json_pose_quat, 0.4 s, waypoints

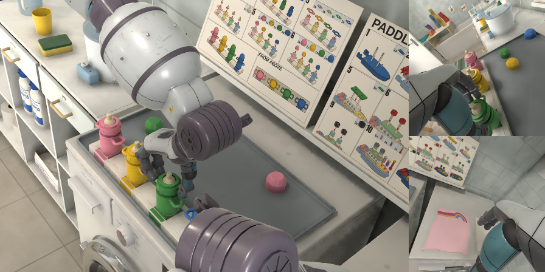R 770 -380 304, 1 0 -100, 100 0 1, 119, tips 21 -14 152, 30 130 154, 6 130 154. L 702 81 121, 2 -1 -100, 54 -84 1, 57, tips 22 -19 153, 34 -97 155, 9 -97 154. Camera 531 -653 912, 23 71 -66, 96 -26 6
{"right": {"position": [0.770, -0.380, 0.304], "rotation": [0.002, 0.707, 0.707, 0.003], "gripper": 0.119, "thumb": [0.021, -0.014, 0.152], "index": [0.030, 0.130, 0.154], "middle": [0.006, 0.130, 0.154]}, "left": {"position": [0.702, 0.081, 0.121], "rotation": [0.006, 0.960, 0.280, 0.006], "gripper": 0.057, "thumb": [0.022, -0.019, 0.153], "index": [0.034, -0.097, 0.155], "middle": [0.009, -0.097, 0.154]}}

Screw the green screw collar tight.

{"right": {"position": [0.770, -0.378, 0.303], "rotation": [0.000, 0.707, 0.707, 0.000], "middle": [0.006, 0.130, 0.155]}, "left": {"position": [0.702, 0.083, 0.119], "rotation": [0.005, 0.733, 0.680, 0.004], "gripper": 0.058, "middle": [0.009, -0.096, 0.154]}}
